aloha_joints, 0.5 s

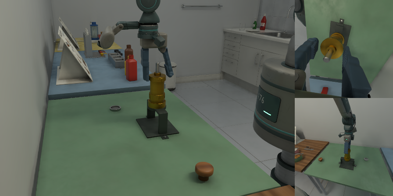R joints 4 37 103 0 40 77, 577 -41 196, -1 0 -100, 99 15 -1, 67. Torso joints 243. Base. Camera 639 797 443, -7 -93 -36, -100 7 0
[0.074, 0.647, 1.802, -0.002, 0.694, 1.344, 0.75, 0.243, 0.000, 0.000, 0.000]

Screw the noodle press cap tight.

[0.037, 0.612, 1.875, 0.005, 0.655, 0.385, 0.75, 0.243, 0.000, 0.000, 0.000]
